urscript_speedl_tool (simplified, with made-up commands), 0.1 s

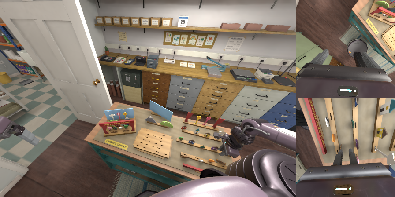R 458 661 245, 1 100 1, 31 -1 95, 20. L -451 346 140, 0 100 1, 93 0 37, 110. Base. Head -22 42. Camera 777, 0 66 75, 100 0 0

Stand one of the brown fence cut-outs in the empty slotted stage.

right: speedl(in_tool([-0.086, -0.069, 0.116, -0.01, 0.00, 0.41]), a=5)
right: rq_move(209)
left: speedl(in_tool([0.000, 0.000, 0.000, 0.00, 0.00, 0.00]), a=5)
left: rq_move(0)
set_base([0.000, 0.000, 0.00])
set_head([0.00, 0.00])
